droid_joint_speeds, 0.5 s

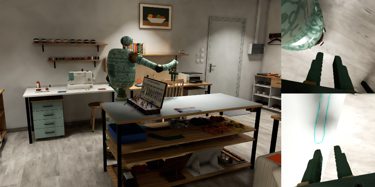R joints 48 57 -33 84 115 -134 50, 459 -459 1022, -7 -1 -100, -21 98 1, 23. L joints -13 11 -16 60 27 -61 27, 105 259 554, -19 0 -98, -1 100 0, 20. Torso joints 417. Base. Camera -1496 -2389 1404, 59 78 -20, 80 -60 1

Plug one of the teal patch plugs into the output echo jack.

[-0.07, -0.19, -0.49, -0.56, 0.22, -0.14, 0.40, 0.79, 0.00, 0.00, 0.00, 0.00, 0.00, 0.00, 0.00, 0.82, 0.000, 0.000, 0.000, 0.000]
